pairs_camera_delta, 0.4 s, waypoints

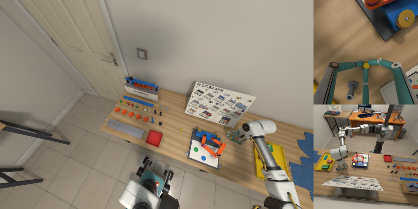R 600 269 839, 0 50 87, -4 -87 50, 12, tips 0 -10 198, 12 6 199, -12 7 199. Base. Camera 1678, -1 -50 -87

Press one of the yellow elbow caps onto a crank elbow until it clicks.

grip=-12 thumb thumb_x=+0 thumb_y=+11 thumb_z=-4 index index_x=-16 index_y=-9 index_z=-6 middle middle_x=+17 middle_y=-9 middle_z=-7 | base forward=+0 left=+0 turn_left=+0.0
